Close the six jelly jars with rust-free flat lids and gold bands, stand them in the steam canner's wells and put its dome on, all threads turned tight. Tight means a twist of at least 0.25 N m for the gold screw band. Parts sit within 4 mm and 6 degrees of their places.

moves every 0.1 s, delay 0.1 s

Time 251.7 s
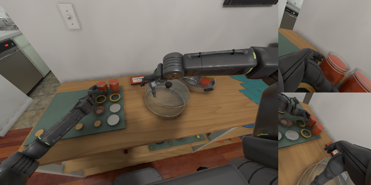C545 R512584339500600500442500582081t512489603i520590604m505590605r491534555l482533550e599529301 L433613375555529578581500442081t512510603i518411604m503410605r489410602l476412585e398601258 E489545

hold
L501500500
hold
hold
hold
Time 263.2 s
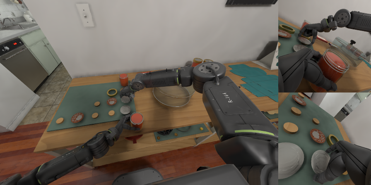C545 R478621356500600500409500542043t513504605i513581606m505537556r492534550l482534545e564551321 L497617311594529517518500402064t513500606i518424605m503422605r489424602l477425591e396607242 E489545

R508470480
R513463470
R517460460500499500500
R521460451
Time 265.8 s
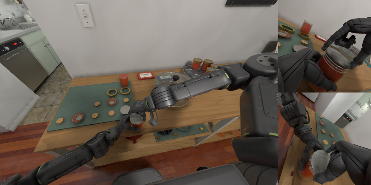C545 R498604311500600500408500540042t512504605i513580606m505537556r492535550l482534545e591539309 L497617311594529518518500402064t513500605i518424605m503423606r490424602l477425591e396607242 E489545

Rt500504500i500496500
Rt500501500i500499500
Rt500499500i500501500
Rt500499500i500502500
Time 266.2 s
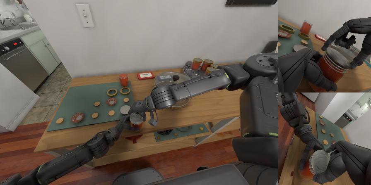C545 R498604311500600500408500540044t512503604i513581606m505537556r492535550l482534545e591539309 L497617311594529518518500402064t513500605i518424605m503423606r490424602l477425591e396607242 E489545

Rt500498500i500502500
R500500499t500497500i500502500
Rt500493500i500504499m500500501r500500501l500500501
Rt500489499i500504499m500500504r500500502
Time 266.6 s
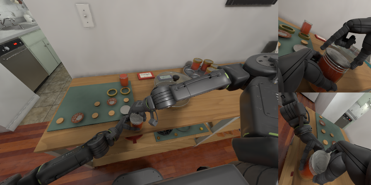C545 R498604311500600500408500540049t512499605i513585605m505537556r492535550l482534545e591539309 L497617311594529518518500402064t513500605i518424605m503423606r490424602l477425591e396607242 E489545

Rt500490499i500504499m500500505r500500503
Rl500500501
Rm500500503l500500501
Rr500500502l500500501
Rl500500501
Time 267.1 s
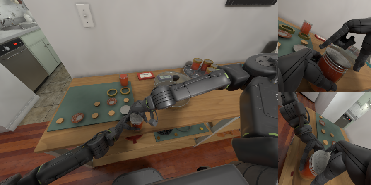C545 R498604311500600500408500540060t512490603i513587604m505537562r492535554l482534547e591539309 L497617311594529517518500402064t513500605i518424605m503423606r490424602l477425591e396607242 E489545

Rl500500501
R500499499r500500501l500500501
R499495501r500499501l501499502
R496491504
R489486513l500500501
R480484525l500500501
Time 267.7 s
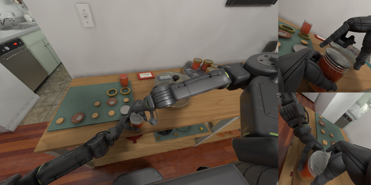C545 R497602312500600500408500540060t512490603i513587604m505537562r492534555l482533549e590537310 L497617311594529518518500402064t513500605i518424605m503423606r490424602l477425591e396607242 E489545

R469486540e467487513
R459491552e458490517
R453498560e450498520
R450505565e445510521
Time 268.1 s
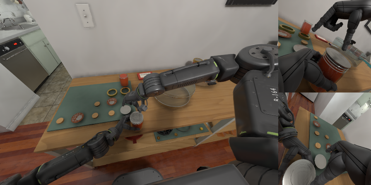C545 R486598326501600499408501540060t512490603i513587604m505537562r492534555l482533550e577533315 L497617311594529518518500402064t513500605i518424605m503423606r490424602l477425591e396607242 E489545

R450511566e442519520
R450515566e439526517
R450519565e436533513
R451521564
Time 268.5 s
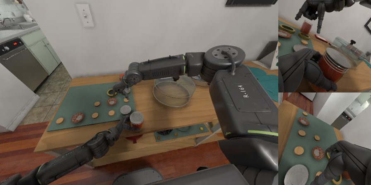C545 R466603352501600498408501540060t512490603i513587604m505537562r492534555l482533550e557541321 L497617311594529518518500402064t513500605i518424605m503423606r490424602l477425591e396607242 E489545

R455523559
R462524551
R472521537
R482517524
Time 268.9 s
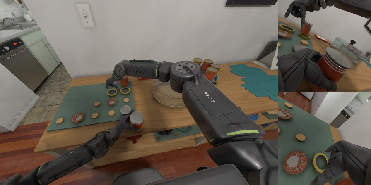C545 R453609369500600498408501540060t512490603i513587604m505537562r492534555l482533550e534555320 L497617311594529518518500402064t513500605i518424605m503423606r490424602l477425591e397607241 E489545

R491510512
hold
hold
hold
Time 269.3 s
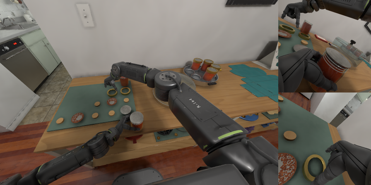C545 R450613373500600500408500540060t512490603i513587604m505537562r492534555l482533550e527559318 L497617311594529517518500402064t513500605i518424605m503423606r490424602l477425591e397607241 E489545

hold
hold
Lt503469499i499520499r500505500
R502500498
hold
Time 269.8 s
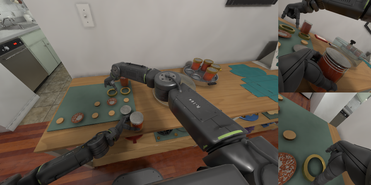C545 R450613373500600500408500540060t512490603i513587604m505537562r492534555l482533550e528559318 L497617311594529517518500402064t513500606i518424606m503423606r489424602l477425591e397607241 E489545

R502499498
hold
hold
hold
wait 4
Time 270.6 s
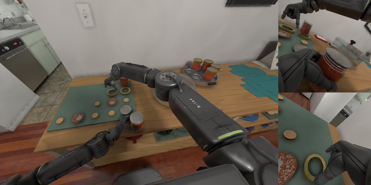C545 R450613373500600500408500540060t512490603i513588604m505537562r492534555l482533550e528559318 L497617311594529517518500402064t513500606i518424606m503423606r489424602l477425591e397607241 E489545

hold
Ri501502500m500500503
Ri503502500m499503517
Ri506501500m499519535
Ri506501500m500540539
Ri504500500m501544526
Rm501537510
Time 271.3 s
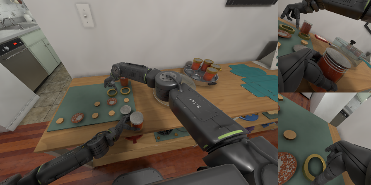C545 R450613373500600500408500540076t512489603i519588605m505569604r492534555l482533550e528559318 L497617311594529517518500402064t513500606i518424606m503423606r489424602l477425591e397607241 E489545

Rm501521501
hold
Rt500502501i501501500m500501500
R501504499t500504501i501500500m500497500l500500499
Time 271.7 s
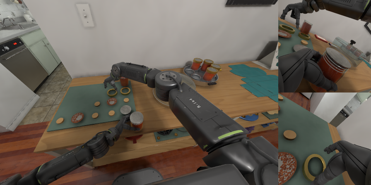C545 R450613373500600500408500540081t512490603i519586605m505589606r492534555l482533550e528559318 L497617311594529517518500402064t513500606i518424606m503423606r489424602l477425591e397607241 E489545

R501510499t500501501i500501500m500499500l501500500
R501518499m500500499e495517496
R502523499i500501500
R502522498
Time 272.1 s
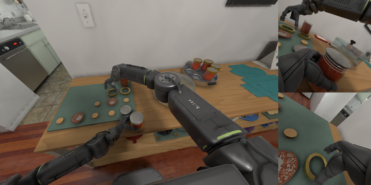C545 R450617374500600500408500540081t512492604i520586605m505588605r492534555l483533550e527563317 L497617311594529517518500402064t513500606i518424606m503423606r489424602l477425591e397607241 E489545

R502517498
R501509499
R501504499
hold
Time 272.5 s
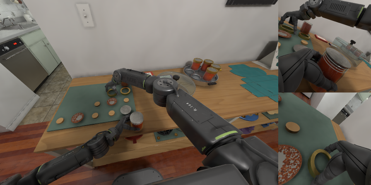C545 R450623373500600500408500540081t512491604i520587605m505588605r492534555l483533550e526566316 L497617311594529517518500402064t513500606i518424606m503423606r489424602l477425591e397607241 E489545

hold
Lt502468498i499519499
hold
Rt500508501i500495501m500494501
Ri500495501
Ri500496500m500494500
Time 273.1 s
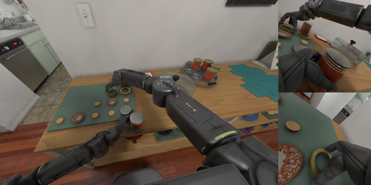C545 R450623374500600500408500540075t512496605i520583606m505584605r492534555l483533550e526566316 L497617311594529517518500402064t513500606i518424606m503423606r489424602l477425591e397607241 E489545

Rt501500500i500500499m500495500
Ri500502500m500501500
Rt500513501i500496501m500495500r500500499l500500499
Rt500529500i499488502m500489500r500500498l500500498
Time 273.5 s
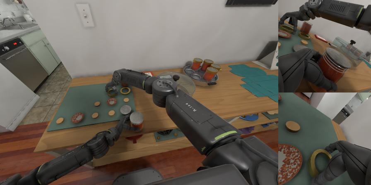C545 R450623374500600500408500540073t513497605i520584606m505582605r492534555l483533550e526566316 L497617311594529517518500402064t513500606i517424606m503423606r489424602l477425591e397607241 E489545

Rt501538497i499481502m500481499r500500497
Rm500481498l500500498
Rt503535496i499482501m499480498r500500498l500500498
Rr500500498
Rr500500498l500500498
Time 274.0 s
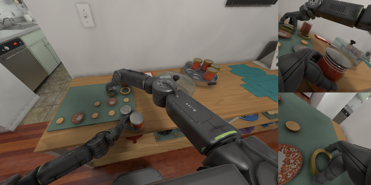C545 R450623374500600500408500540068t513500605i520581606m505581605r492533552l482533547e526566316 L497617311594529517518500402064t513500606i517424606m503423606r489424602l477425591e397607241 E489545

R501497498500499500500
R502492497500498500500t501535496r500500498l500501498
R505485493500494500500
R511476486500486500500 Lt501469498
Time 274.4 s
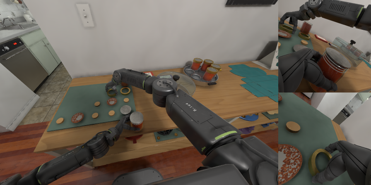C545 R450622373500600500408500539068t513501605i520581606m504581605r492533550l482533545e527565317 L497617311594529517518500402064t513500606i518424606m503423606r489424602l477425591e397607241 E489545

R518469476500475500500m501480498r500501498l500501498
R527465465500462500500
R533465457500452500500 L500500499500501500500
R536469452499446500500e531494505 L500499500500503500500
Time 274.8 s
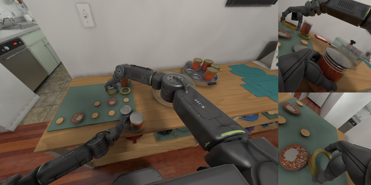C545 R457612365500600501400500508068t513501605i521581606m505581605r492534548l482535543e540562321 L497617311594529517518500402064t513500605i517424606m503423606r489424602l477425591e396607241 E489545

R537474451499442500500i498483501r499501499e522490503 L500499500500506500500
R536479451499441500500e514479503 L500499501500510500500
R536481452498440500500e507470502 L501500502500514500500
R535483452498440499500e498451499 L501500502500517500500e493482517
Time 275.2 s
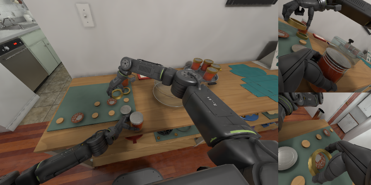C545 R469603349500600502417501444068t513501605i521581606m505581605r491535547l482535543e548555322 L497616311595529510510501400064t513500605i517424606m503423606r489424602l477425591e393602246 E489545

R535484451498440499500e487427493 L501499502500520500500e488464534
R536486450498441499500e472409481 L500499502500521500500
R541488450499443499500e470411472 L499499502499520500500
R544490450499445499500e474426469 L499499502499518501500
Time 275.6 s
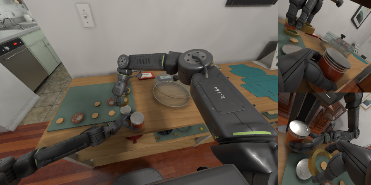C545 R480599331499600502475501403068t513501605i521581606m505581605r491535547l482535543e543528317 L498617311595529487487501401064t513500605i517424606m503423606r489424602l477425591e390590257 E489545

R543493451499449499500e481445471 L500499502499515501500
R538498455498456498500e493467481 L500499502500512501500
R530502464498466498500e503486493
R520505476499478498500e507499501 L501500500500504501500
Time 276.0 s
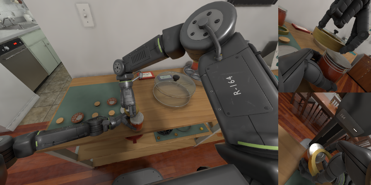C545 R494597316499600501532501405068t513501605i521581606m505581605r491535547l482535543e540513310 L497616312591529471470500405064t513500605i517424606m503423606r489424602l477425591e390581266 E489545

R511505486499488499500e506504504
hold
hold
hold
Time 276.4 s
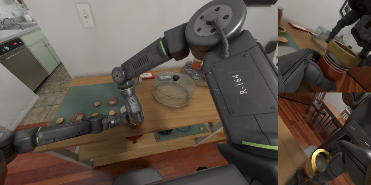C545 R498599311500600500546500411068t513501605i521581606m505581605r491535547l482535543e542514310 L497617312590530470468500405064t513500605i517424606m503423606r489424602l477425591e390580267 E489545

hold
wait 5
R501501500
R500503501
R500505501e502509505
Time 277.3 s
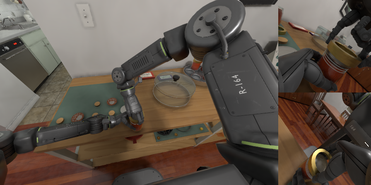C545 R498599311500600500546500411068t513501605i521581606m505581605r491535547l482535543e541515311 L497617312590530470468500405064t513500605i517424606m503423606r489424602l477425591e390580267 E489545

R500506500e503511506
R501506500e504511506
R501507500e503510506
R501507500e503510506
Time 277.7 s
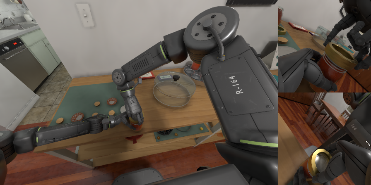C545 R497602311500600500546500411068t513501605i521581606m505581605r491535547l482535543e543518313 L497617312590530470468500405064t513500605i517424606m503423606r489424602l477425591e390580267 E489545

R501506499e502509505
R501504499
hold
R501499499 L501499499
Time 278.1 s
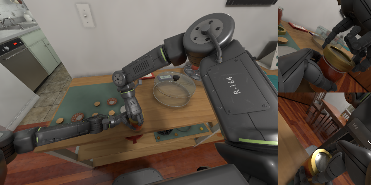C545 R497603311500600500546500411068t513501605i521581606m505581605r491535547l482535543e543520314 L497617312590530470468500405064t513500605i517424606m503423606r489424602l477425591e390580267 E489545

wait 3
Rt500535496i497482501m501480498r500501500
hold
R501500499500504500500 L501499499500498500500
R501500499500512500500e514510506 L501499499500496500500
R501501499500525500500e528516509 L501499498500492500500
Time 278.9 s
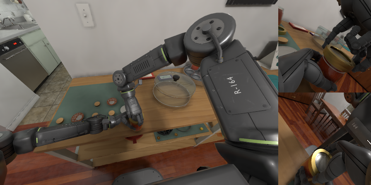C545 R498603311500600500541500409068t512501605i520581606m505581605r491536547l482535543e545520314 L497616311591530471470500405064t512500605i517424606m503423606r489424602l477425591e390581266 E489545

R502501499500540500500e540518509 L501499498500487500500
R502501499500553500500e555525508 L501499497500482500500
R502501498500563500500e569533504 L501499496500479500500
R502501498500569501500e573536498 L500500495500477500500
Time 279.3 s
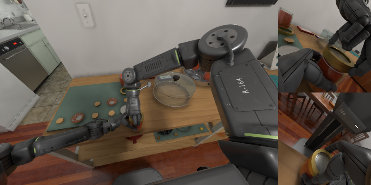C545 R498603311501600500487501401068t512501605i520581606m505581605r491536547l482535543e562528317 L497616311595530488487500401064t511500605i517425606m503423606r489424602l477425591e390591256 E489545

R502501498500572501500e570526489 L500500496500476500500
R502501498500573501500 L501500496501475499500
R501502499500573501500e542485478 L501500496501475499500
R500501498500562501500t503534496 L500499496500478499500
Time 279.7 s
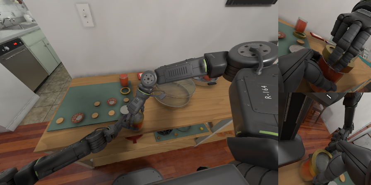C545 R498603311501600500416501446068t512501605i520581606m505582605r491536547l482535543e582531312 L497617311594530514515501401064t512500605i517424606m503423606r489424602l477425591e396607242 E489545

R500500498500544502500 L500499497500483499500i501520499m500509499r500505500
R500500498500529501500 L499499498500488500500
R500500499500521500500 L500499498500492500500
R500500499500518500500 L500499498500493500500
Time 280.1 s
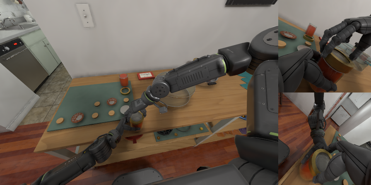C545 R498603311500600500400500490068t512501605i520581606m505581605r491536547l482535543e582520307 L497617311590530530531500405064t512500605i518424606m503423606r489424602l477425591e402614235 E489545

R500500499501518500500e472462488 L500499498501494499500
R501501498500517499500e478472491 L500499498501494500500
R500501497499517499500e497495498 L500499498500494500500
R500502496499523499500 L500499498500492500500
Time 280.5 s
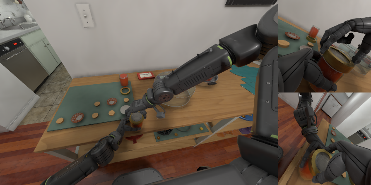C545 R498603310501600499401501511068t511501605i520581606m505582605r491536547l482535543e576510304 L497617311588530536538500408064t512500605i518425606m503423606r489424602l477425591e406617233 E489545

R500502498500539499500t504534496i497482501 L501499498500486500500t503468499i499519499
R501501500501557500500 L501499498501481500500
R500501502502568501500t508533496m501478498e488540524 L502499497501477500500
R499501501502573501500e453512524 L502499497501476500500
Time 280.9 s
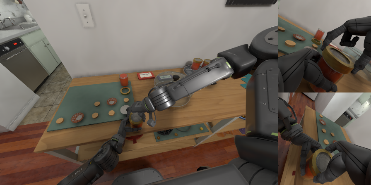C545 R497604310501600499420501560068t513502605i520582606m505582605r491536547l482535543e582526310 L496617311580530552554501416064t512501605i518425606m503424605r489425602l477425591e415623226 E489545

R497501500501573501500e421479515 L501499497500475499500
R497501499501573500500e402454499 L501499497500475499500
R498501499501572499500e396446482 L502499496500475500500
R499501500501573498500t502534496m501479499e403453470 L503499496500476500500
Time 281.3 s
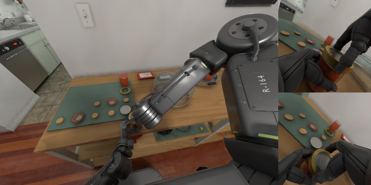C545 R497604311499600499494501600068t514501605i520582606m505582605r491536547l482535543e554515312 L496617311562530573576501435064t512501605i518425606m503423605r489425602l477425591e433628218 E489545

R500501500501573498500e419469469 L504499497500476500500
R500501501501571499500 L504499497500476500500
R499500500500565499500 L503499497501478500500e549498488
R500500500499555499500 L503499498501482500500e545496486
